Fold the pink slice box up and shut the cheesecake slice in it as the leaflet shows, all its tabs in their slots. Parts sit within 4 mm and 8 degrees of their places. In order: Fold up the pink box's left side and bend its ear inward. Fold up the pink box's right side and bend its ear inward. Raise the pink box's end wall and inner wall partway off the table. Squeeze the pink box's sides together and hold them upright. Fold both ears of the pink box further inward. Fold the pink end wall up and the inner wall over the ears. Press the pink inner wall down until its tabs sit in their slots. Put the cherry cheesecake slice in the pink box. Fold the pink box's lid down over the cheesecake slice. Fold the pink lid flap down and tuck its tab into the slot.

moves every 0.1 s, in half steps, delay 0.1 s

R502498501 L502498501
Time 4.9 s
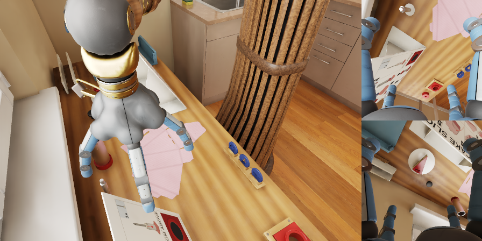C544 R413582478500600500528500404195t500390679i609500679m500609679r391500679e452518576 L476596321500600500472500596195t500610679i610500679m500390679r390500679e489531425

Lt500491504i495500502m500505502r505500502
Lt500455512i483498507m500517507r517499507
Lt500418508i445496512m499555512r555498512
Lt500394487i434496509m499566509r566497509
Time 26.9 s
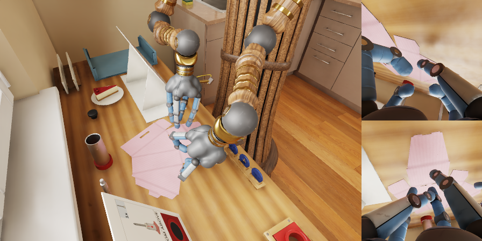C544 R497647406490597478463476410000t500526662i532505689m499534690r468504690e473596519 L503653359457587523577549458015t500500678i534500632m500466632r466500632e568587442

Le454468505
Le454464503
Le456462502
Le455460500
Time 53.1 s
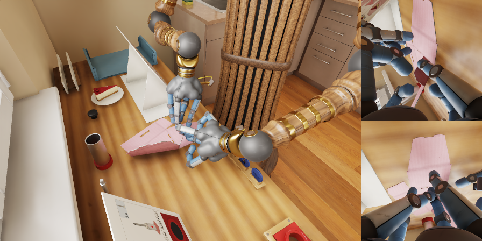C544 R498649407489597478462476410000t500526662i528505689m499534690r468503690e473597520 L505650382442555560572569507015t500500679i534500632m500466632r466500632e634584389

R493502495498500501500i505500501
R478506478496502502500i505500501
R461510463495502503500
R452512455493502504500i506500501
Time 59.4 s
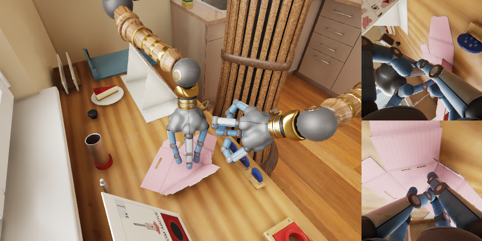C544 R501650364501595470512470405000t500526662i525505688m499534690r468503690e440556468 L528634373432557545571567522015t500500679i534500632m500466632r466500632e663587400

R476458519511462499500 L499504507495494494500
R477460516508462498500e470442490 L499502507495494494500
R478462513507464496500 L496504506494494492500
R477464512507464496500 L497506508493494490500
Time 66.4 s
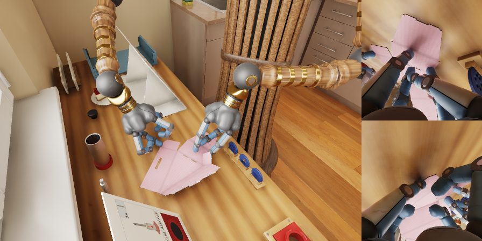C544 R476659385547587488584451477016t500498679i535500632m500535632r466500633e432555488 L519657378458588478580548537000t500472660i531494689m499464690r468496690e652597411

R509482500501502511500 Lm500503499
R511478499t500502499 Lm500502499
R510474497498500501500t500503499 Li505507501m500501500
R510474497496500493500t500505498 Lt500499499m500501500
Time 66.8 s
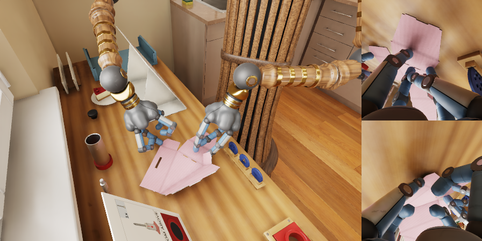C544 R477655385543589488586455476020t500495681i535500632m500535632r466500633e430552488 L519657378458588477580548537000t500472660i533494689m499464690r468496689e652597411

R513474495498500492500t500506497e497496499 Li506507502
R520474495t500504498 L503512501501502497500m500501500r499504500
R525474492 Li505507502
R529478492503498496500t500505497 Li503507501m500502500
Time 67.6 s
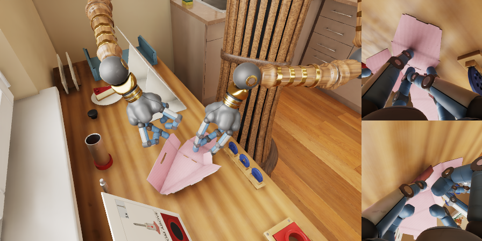C544 R485645382546588491584453474010t500505675i535500632m500535632r466500633e429548483 L519656378458588478580548536000t500472660i531494690m499463690r468497690e652597411

R540496486509508500500t500502499e508494462 Li504508501
R538500487510514502500t500499501 Lt500498499i502508500m500503500r500503500
R538508490509520500500t500498502 Lm500505499
R534508492507524496500t500494504 Li503508501r500502500
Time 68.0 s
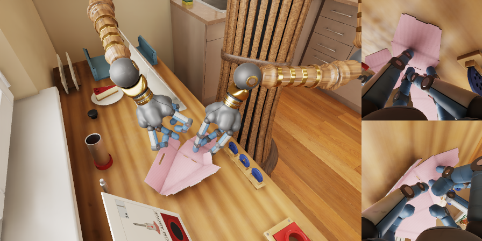C544 R494646379545589493581456463009t500506675i535500632m500535632r466500633e431548477 L519656378457588478580548536000t500472660i532494689m499462691r468497689e652597411

R524506495505526497500t500494504 Lt500501500i502509501m500505499
R518504495504524503500 Lt500499498m500504499
R515504499500520509500 Li503509500
R515504499496518513500 Lt500501501i502509500
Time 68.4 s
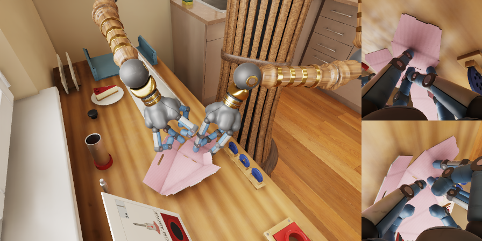C544 R498647378542590487574458447015t500500679i535500632m500535632r466500633e431549478 L519656378457588478580548536000t500473660i531494690m499464690r468497689e652597411

R515504499494518514500 Lt500501500i505509501
R513500498496514509500e498494496 Li503509501
Lt500499499
R503500501499502503500 Lt500498499
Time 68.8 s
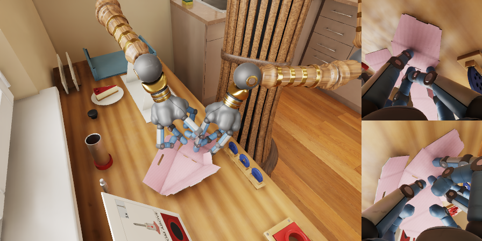C544 R499648377534592481571462441015t500500679i535500632m500535632r466500633e431548478 L519656378457588478580548536000t500474661i532494690m499465690r468497689e652597411

Li504510500
R501498502500500500500 Lr500501500
R498494501499492498500
R491490500494478496500 Li501510500
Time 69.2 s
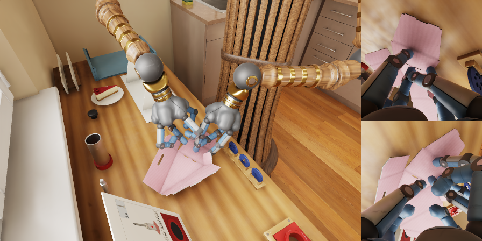C544 R499647377534592481573462443015t500500679i535500632m500535632r466500633e431548478 L519657378458588478580548536000t500473661i532494689m499465690r468497689e652597411

R488488499491468496500
R487486500492466497500
R487484502494466496500 Lt500500499r499501501
R487486502494466496500 Li502510501
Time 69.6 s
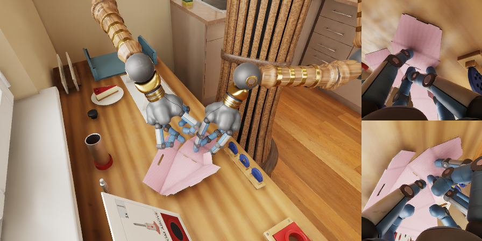C544 R497644377541590485583457465015t500500679i535500632m500535632r466500633e429546478 L519657378458588478580548537000t500473661i532494689m499465690r469497690e652597411

R472486507494472496500e494488501 Lt500499499
R445484519e484484522 Li501511501r499502500
R428494525e484490535 Lt500498499i501511501r505502498
R432510525 Li502511501r504502499
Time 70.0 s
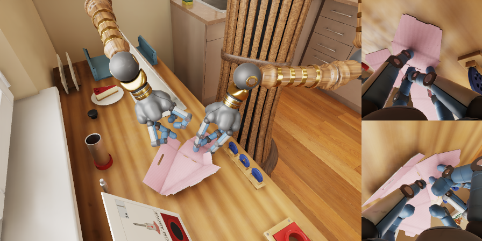C544 R486642381544589488586454477015t500500679i535500632m500535632r466500633e426543483 L519657378457588478580548537000t500473661i531494689m499465690r469496690e652597411

R446524518 Lt500499499i504511501r498502500
R463534512 Lr496502501
R478536505 Lt500501501
R489534496 Lt500500501i506511502r495502501
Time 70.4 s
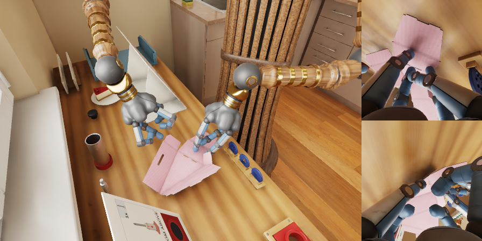C544 R477649383544589488586454477015t500500679i535500632m500535632r466500633e427547487 L519657378457588478580548537000t500473661i530494689m499465690r471496689e652597411

R500528491501500502500 Lr494502501
R513524491e511510477 Lt500499499i507511502
R522514491e507504479 Lt500498498i503511501r493502501
R523498493e505500484 Lt500498497i501511500
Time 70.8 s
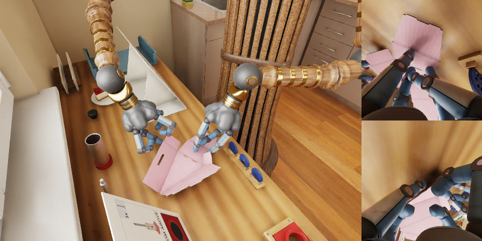C544 R478654381544589488586454477015t500500679i535500632m500535632r466500633e429549483 L519657378457588478580548537000t500473661i529494689m499464690r470496689e652597411

R522484495502502499500e502494486 Lt500498498r494502502
R524476495 Lt500500499i503511500r496502501
R529474492504502498500 Li507511501m500502499r495502501
R535476489504502500500 Li510511502r493503502
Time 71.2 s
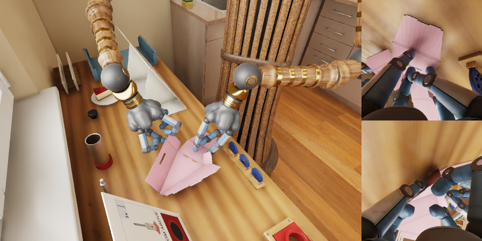C544 R483650380545589489585454475016t500499679i535500632m500535632r466500633e429547481 L519657378457588478580548536000t500473661i529495689m499465690r469496689e652597411

R537480488503508501500 Lt500498499i511511502r495503502
R540486491498518505500t500501499 Lm500499501r493503502
R542492495496524509500 Li511511502m500498501
R543496496496528511500t500502499e497492495 Lm500502500r494503501
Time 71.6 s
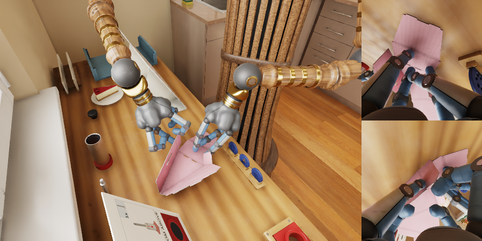C544 R491647378540590484583457465017t500498679i535500632m500535632r466500633e429546480 L519657378457588478580548536000t500472661i531495689m499462691r470496689e652597411

R539500498496532511500e501496493 Lm500505499r491503502
R535504498496532511500t500503498 Li511511502
R530506498498532510500 Lt500498499r491503502
R524506499498534510500 Lm500504499r496503500
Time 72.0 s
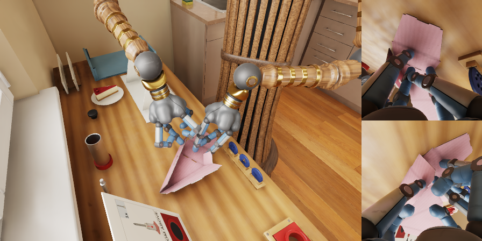C544 R498648377527593475576463446015t500500678i535500632m500535632r466500633e430547479 L519657378457588478580548536000t500472661i531495689m499464690r468496690e652596411

R510500506497534513500t500502499 Lt500497498i510511502
R489492514498532514500t500502499 Li509511502r494504501
R468494521500532513500 Lr492504501
R456506524502532513500e501516524 Lt500499499i508511502m500502500
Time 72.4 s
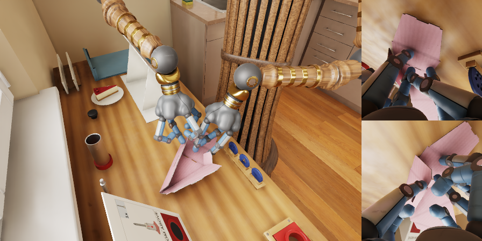C544 R495647379511594469563469429013t500502677i535500632m500535632r466500633e431552484 L519657378457588478580548536000t500472660i532495689m499464690r468496689e652596411

R457526531503532514500t500500501e505522522
R461544538504530516500t500499501 Lm500503499r492504502
R480548535504524512500t500498501 Lt500499498i511511503m500505499r492504502
R504538530502516504500
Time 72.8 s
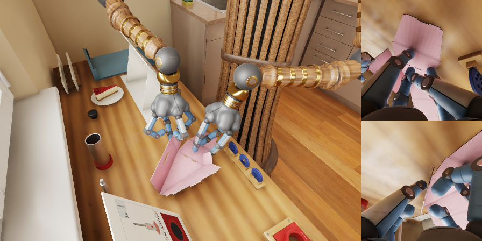C544 R487655386496595470549476416014t500501678i535500632m500535632r466500633e433558489 L519657378457588478580548536000t500472660i530495689m499464690r466496690e652597411

R517518516499508498500 Lm500502499r495504501
R518500504496500496500 Li512511502m500503499
R519490497495494494500 Lt500498498i513511502r496505501
R521486496495492494500 Lt500498498m500501500r497505501
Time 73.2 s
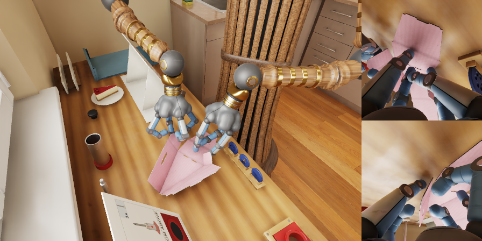C544 R491657387498595467547472416015t500500679i535500632m500535632r466500633e435561492 L519656378457588478580548536000t500472660i531495689m499465690r466496690e652597411

R522486495496492496500
R525488492497490495500 Lr497505501
R523490488499488494500 Lt500498498r498505501
R519490484500486496500 Lt500497498
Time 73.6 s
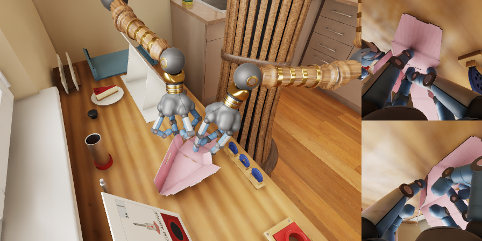C544 R495654386505594466552468420017t500498680i535500632m500535632r466500633e434560491 L519656378457588478580548536000t500472660i531495689m499464690r466496690e652597411

R514488479501484497500
R508486476502484499500t500503499 Li513511502r496505501
R502488472504486498500t500503498 Lt500499499r498505500
R496490470507488496500t500504498e494466454 Lt500499499
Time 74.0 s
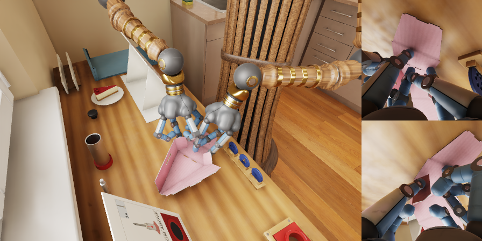C544 R497652381510594468560469426017t500498680i535500632m500535632r466500633e433556484 L519656378457588478580548536000t500471660i532495689m499463690r467496690e652597411

R494492470508492494500 Li511511503
R491494469506498495500t500504498
R492498475503502496500
R493500486t500503498 Li512511502r498506500
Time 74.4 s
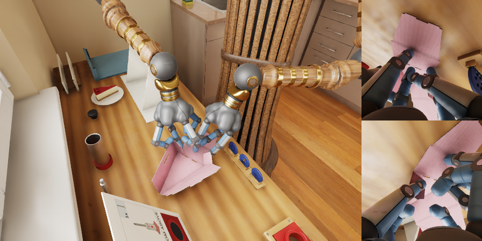C544 R495651374514595473561470427014t500501678i535500632m500535632r466500633e433551477 L519656378457588478580548536000t500472660i532495690m499463690r467496690e652596411

R502500504499502498500t500501499 Li513511502
R512498528 Lr499506500
R514500546497506499500 Lr500506500
R510504555495510503500t500498501
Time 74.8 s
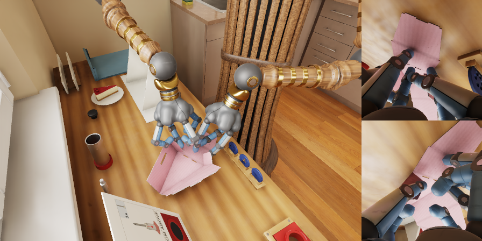C544 R497651379514595472559469425012t500503677i535500632m500535632r466500633e432553482 L519656378457588478580548536000t500472660i532495690m499463690r467496689e652596411

R506502548496508504500 L503508505i512511502r501505500
R502490526t500498501e493498517 L504496507
R501480511t500499501e491486500 L508480512r502504500
R500472504e492484497 L517464521i507507501r501498500
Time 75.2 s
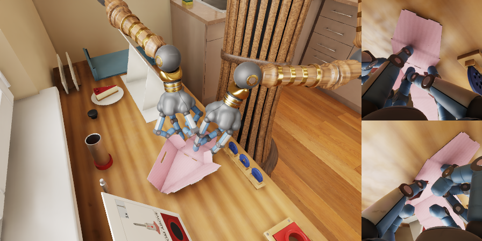C544 R497650385511594469557468424015t500500679i535500632m500535632r466500633e431554488 L520655379458588478580547537000t500472660i541504691m499463690r468501689e652597411

R501470511503508501500e495488498 L521456519i497497500r500496500
R500472522509518504500e498498496 L517464507501500497500i491491499r500496500
R499478534513526507500e504506496 L511472495502500495500i490491498
R499484538512530510500 L509476487503500492500i493495498
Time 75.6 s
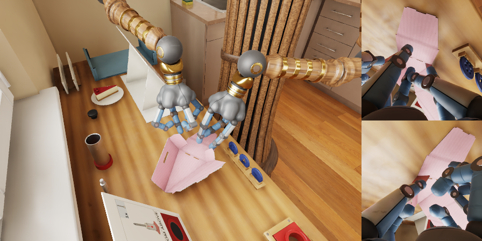C544 R496644390506596473548474416015t500500679i535500632m500535632r466500633e430553489 L523647380460589479581545537000t500472660i535497691m499463690r468497689e654596409

R497488542510532511500 L508474485503500492500i497498499
R499494547510532511500 L506472486504500494500
R503500555509532509500 L503472483503500492500
R505506558507534510500 L501472479504500489500
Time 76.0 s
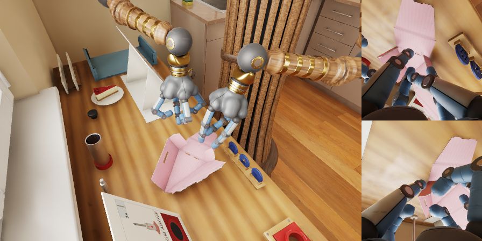C544 R495643400493598480528483406015t500500679i535500632m500535632r466500633e432558492 L524641377465592481584540538000t500472660i532495690m499463690r468497689e650594405

R512516559502534508500 L495472476505500488500
R525526554495534507500 L486474469506500486500
R525526541494526505500 L485480474505500488500
R514512520 L492490488
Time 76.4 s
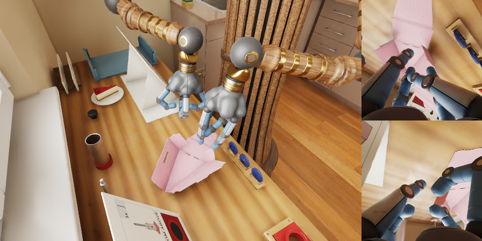C544 R498647411484597481505481402015t500500679i535500632m500535632r466500633e437566499 L521636371474596485587529539000t500472660i532495690m499463690r468497689e641590396

L501496497500500500500
hold
L503498501500500500500
R503500501
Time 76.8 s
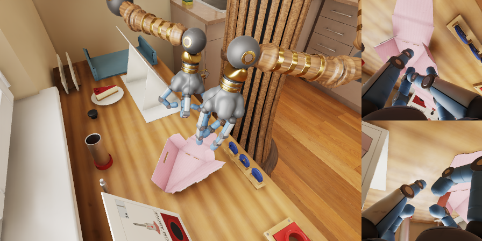C544 R499647412484597481505481402015t500500679i535500632m500535632r466500633e438567499 L521636370475596486587529539000t500472660i532495690m499463690r468497689e640589396

Re497496495
hold
hold
hold
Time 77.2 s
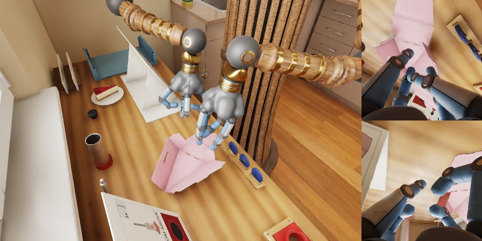C544 R499648412484597481505481402015t500500679i535500632m500535632r466500633e437566498 L521636370475596486587529539000t500472660i532495690m499463690r468497689e640589396

R532512502489508496500 L481500485504500491500e465468453
R565524501479514493500 L459500467507502483500e427446427
R582524490472514489500 L444506461509502482500e407444435
R584518476471508488500 L439516468510500484500e403452455
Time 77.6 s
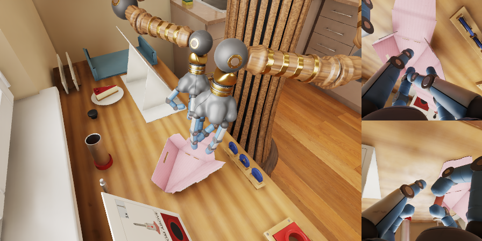C544 R510651410487594470496469405015t500500679i535500632m500535632r466500633e444574502 L514637365484598490590518540000t500472660i532495690m499463690r468497689e628581385

R581510470474504488500 L438522475509500487500
R573504472477500489500 L443528480508502489500
R560502477482500491500 L452528484505500493500
R543502483487500493500 L461524488504500496500
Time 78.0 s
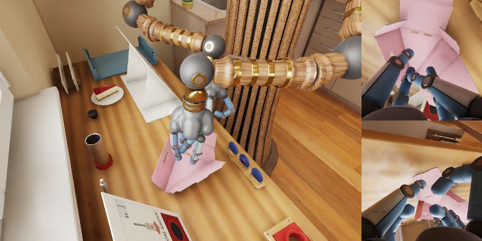C544 R525653403493589455491455411015t500500679i535500632m500535632r466500633e452582503 L501643360494600497591506541000t500472660i532495690m499463690r468497689e608573380

R525500492491498496500 L479514493
R510498497 L495504498498500501500
hold
hold
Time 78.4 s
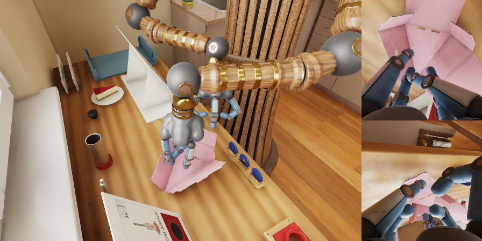C544 R528653402495587452491451413015t500500679i535500632m500535632r466500633e453583503 L498645359496600498591505540000t500472660i532495690m499463690r468497689e604571380

hold
hold
R502500499 L504500500
R502502499
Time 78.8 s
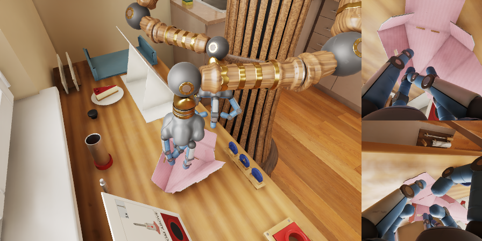C544 R528653402495587452491451413015t500500679i535500632m500535632r466500633e453583503 L498645359495600498591505540000t500472660i532495690m499463690r468497689e604571380

hold
L503498501
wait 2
R501502506 L509520513500494500500
R502506508500498500500 L512540523500488500500
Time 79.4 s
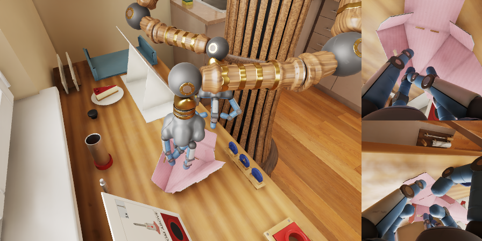C544 R528654402495587452491451413015t500500679i535500632m500535632r466500633e453583503 L498645359495600497591505541000t500472660i532495690m499463690r468497689e605572381

R502508508500496500500 L510542520
R501510511500496500500 L505532506
R501510511500496500500 L503526501
R500508509500496500500 L503520501500500500500e495498498
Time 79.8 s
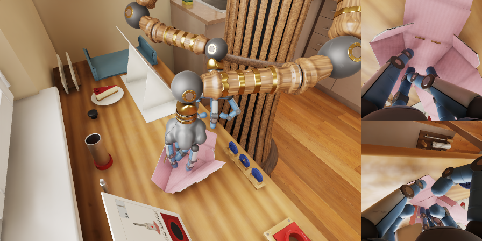C544 R528656404496587452493451413015t500500679i535500632m500535632r466500633e451582504 L500654362496600497589505545000t500472660i532495690m499463690r468497689e605576384

R500508509 L503514501
R502510508500496500500 L504512500i500499500
R501514502 L504514500r500499500
R497514495
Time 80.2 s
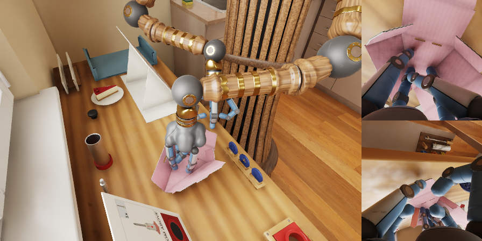C544 R528658405498587451495451413015t500500679i535500632m500535632r466500633e450581505 L500656362495600498589505545000t500472660i532495690m499463690r468497689e605575384

R496510491
R494502487
R494500487
R496500491t500497501 Li499498500
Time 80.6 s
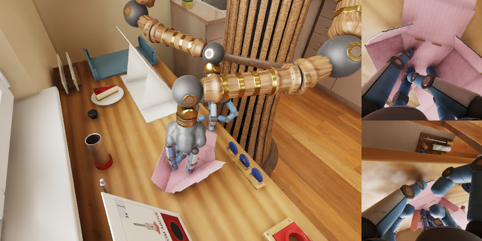C544 R526660403498587451495451413013t500502678i535500632m500535632r466500633e450581504 L500656362495600498589505545000t500472660i532495690m499463690r469497689e605575384

hold
Rt500497501 Lr499499500
R496502497 Li502498500
Rt500499501 Lr499499501
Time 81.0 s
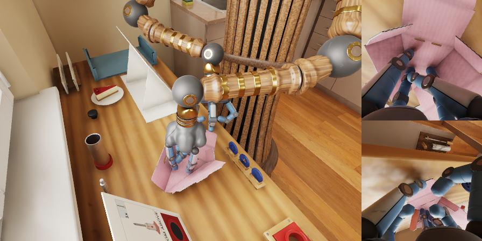C544 R526659403498587451495451413015t500500678i535500632m500535632r466500633e450581504 L500656362495600498589505545000t500472660i532495690m499463690r468497689e605575384

R496500497
R496494497 Li500498499
R496486497t500498501 L503512501r497498500
R499482498 Lr504498498
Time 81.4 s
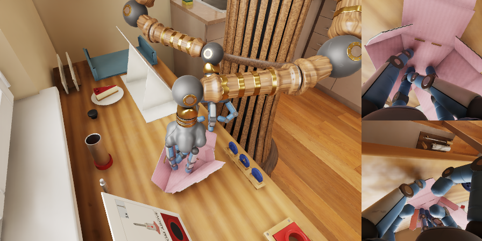C544 R526658402498587452495452413017t500498679i535500632m500535632r466500633e450580504 L500656362495600498589505545000t500472660i533495689m499463690r470497690e605575384

R499480498 Lr496498500
R499476498t500501500 Li501498501r501500499
R498474496499502503500t500502499 Li502498501r491501502
R497470495497502504500t500503499 Li500498501
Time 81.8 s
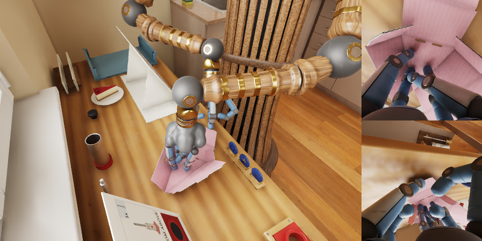C544 R526653402497587451495451413017t500498680i535500632m500535632r466500633e449580503 L500656362495600499589505545000t500472660i531495689m499463690r478495688e605575384

R496464491497502504500 Lr490501502
R494460487496502504500t500503499
R492460484495502507500t500500499 Li502499500
R488460481493504508500t500502499
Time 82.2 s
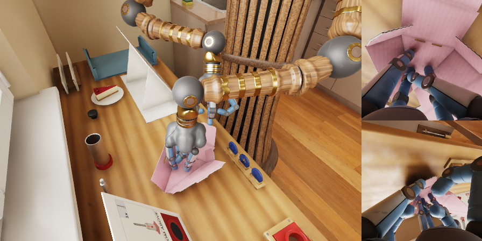C544 R524645399494586449496449414015t500499679i535500632m500535632r466500633e449579502 L500656362495600499589505545000t500472660i530494689m499463690r475496688e605576384

R489458479490506512500t500501499 Li503499500
R487460475484508517500t500502499
R487468475480508519500t500500499
R504494500487506513500t500500499
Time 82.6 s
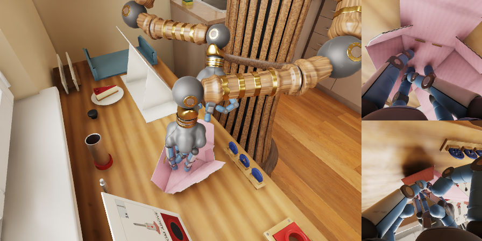C544 R520636394482579441497440420014t500501678i535500632m500535632r466500633e451581499 L500656362494600499589505545000t500472660i531494689m499463690r475496688e605576384

R522522529496502504500
R534536550502500499500t500501500
R536536554504500498500t500502499
R530530541504508496500t500500501
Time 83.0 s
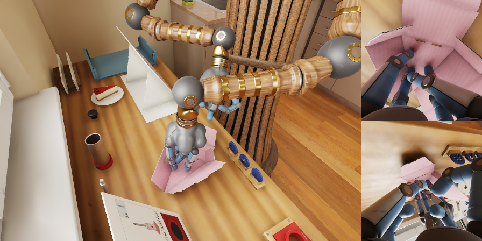C544 R526643403481578441497439421014t500501678i535500632m500535632r466500633e453583502 L500656362494600499589505545000t500472660i531494689m499463690r475496688e605576384

R521522528506518490500t500499501
R519520520508524489500
R516520519510528488500
R517520521511528490500
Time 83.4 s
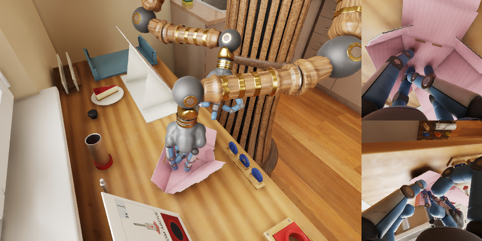C544 R530648408478583448479444420015t500500679i535500632m500535632r466500633e461590505 L500656362494600499589505545000t500472660i531494689m499463690r475496688e605576384

R517520521509526491500 Li502500501
R518520518507526492500
R515520517505526493500 Li503500501
R513516516506522495500
